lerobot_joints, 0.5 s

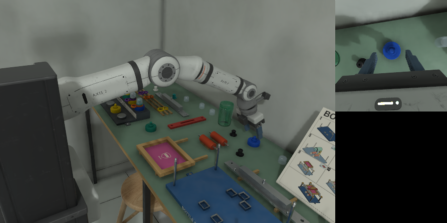R joints 96 71 44 0 41 0, -28 -827 64, -5 -40 -91, -99 10 1, 66. Torso joints 527. Base. Camera -635 5 631, 75 -49 -45, -53 -85 3
{"j1.pos": 96.0, "j2.pos": 71.0, "j3.pos": 44.2, "j4.pos": -0.4, "j5.pos": 40.9, "j6.pos": 0.0, "grip.pos": 60, "t1.pos": 527.2, "forward.pos": 0.0, "left.pos": 0.0, "turn_left.pos": 0.0}

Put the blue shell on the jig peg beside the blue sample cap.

{"j1.pos": 96.0, "j2.pos": 78.4, "j3.pos": 35.9, "j4.pos": -0.1, "j5.pos": 41.5, "j6.pos": -0.2, "grip.pos": 43, "t1.pos": 527.3, "forward.pos": -0.2, "left.pos": 0.0, "turn_left.pos": 0.0}
